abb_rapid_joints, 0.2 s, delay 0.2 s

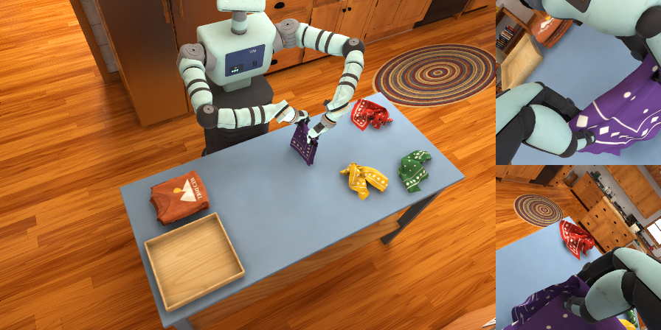R joints 86 29 -75 94 109 -47 -6, 412 133 1002, 0 18 -98, -6 98 18, 0, tips 12 33 103, 19 46 105, 3 47 105. L joints 94 57 -90 88 139 -65 -30, 516 135 1003, 0 17 -99, -5 98 17, 1, tips 14 -33 104, 19 -46 105, 4 -47 105. Torso joints 277. Base. Camera 1184 -519 2098, -50 26 -82, 42 91 3
T_ROB_R: MoveAbsJ [85.6,29.0,-74.8,93.8,109.3,-47.1,-6.0], vmax, fine, tool0;
T_ROB_R: g_MoveTo 0.4;
T_ROB_R: Set_thumb [12.2,33.4,103.3];
T_ROB_R: Set_index [19.0,46.2,104.7];
T_ROB_R: Set_middle [3.4,46.5,104.9];
T_ROB_L: MoveAbsJ [94.3,56.6,-90.4,87.6,138.8,-65.4,-29.6], vmax, fine, tool0;
T_ROB_L: g_MoveTo 0.8;
T_ROB_L: Set_thumb [14.1,-33.1,103.7];
T_ROB_L: Set_index [19.0,-45.9,105.2];
T_ROB_L: Set_middle [4.0,-47.2,104.8];
Set_torso [277.2];
Set_base [0.0,0.0,0.0];

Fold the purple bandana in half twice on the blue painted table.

T_ROB_R: MoveAbsJ [85.0,29.7,-74.7,94.7,108.1,-46.1,-5.7], vmax, fine, tool0;
T_ROB_R: g_MoveTo 0.0;
T_ROB_R: Set_thumb [14.9,50.5,96.1];
T_ROB_R: Set_index [16.9,34.9,99.7];
T_ROB_R: Set_middle [3.8,41.3,102.2];
T_ROB_L: MoveAbsJ [94.7,56.1,-90.8,87.5,138.1,-65.4,-28.8], vmax, fine, tool0;
T_ROB_L: g_MoveTo 0.0;
T_ROB_L: Set_thumb [14.8,-50.5,96.4];
T_ROB_L: Set_index [16.8,-33.0,99.5];
T_ROB_L: Set_middle [3.8,-41.5,102.2];
Set_base [0.0,-0.1,0.0];
